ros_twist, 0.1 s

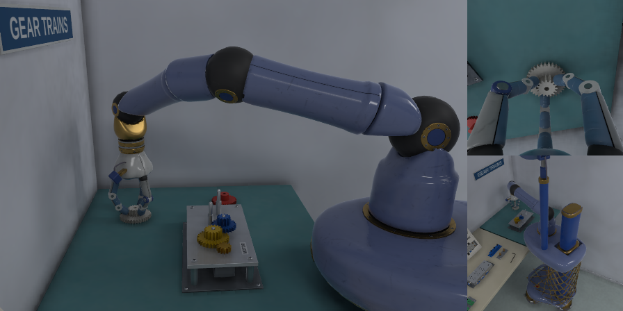R 654 -130 28, -1 -1 -100, 85 -52 0, 29, tips 0 -20 145, 21 11 146, -20 11 146. Base. Camera 256 740 478, 17 -93 -32, -98 -18 2

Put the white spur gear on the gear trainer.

twist: {linear: {x: -0.030, y: 0.014, z: 0.112}, angular: {x: 0.00, y: 0.00, z: 0.00}}
gripper: {position: 0.014}
thumb: {thumb_x: 0.000, thumb_y: 0.000, thumb_z: 0.000}
index: {index_x: 0.000, index_y: 0.000, index_z: 0.000}
middle: {middle_x: 0.000, middle_y: 0.000, middle_z: 0.000}
cmd_vel: {linear: {x: 0.000, y: 0.000}, angular: {z: 0.00}}
